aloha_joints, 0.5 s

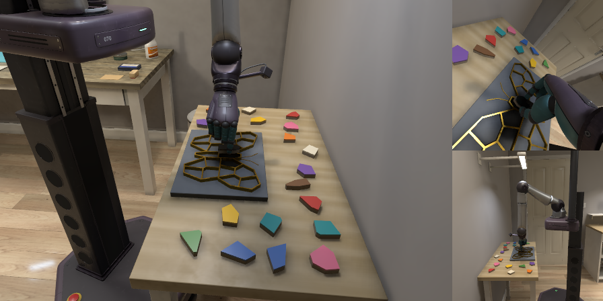R joints -41 65 -8 113 114 -31 -7, 389 78 55, 0 0 -100, 33 -94 0, 10, tips 15 29 124, 16 63 126, 6 45 62, -10 43 56, -22 41 51. Torso joints 848. Base. Camera 614 -515 444, -31 78 -54, 93 38 2
[-0.711, 1.139, -0.138, 1.977, 1.988, -0.541, -0.122, 0.10, 0.015, 0.029, 0.124, 0.016, 0.063, 0.126, 0.006, 0.045, 0.062, -0.010, 0.043, 0.056, -0.022, 0.041, 0.051, 0.848, 0.000, 0.000, 0.000]

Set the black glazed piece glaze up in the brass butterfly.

[-0.703, 1.145, -0.127, 1.964, 2.001, -0.550, -0.131, 0.00, 0.016, 0.039, 0.122, 0.017, 0.053, 0.123, 0.006, 0.044, 0.063, -0.010, 0.044, 0.056, -0.021, 0.041, 0.051, 0.848, 0.000, 0.000, 0.000]
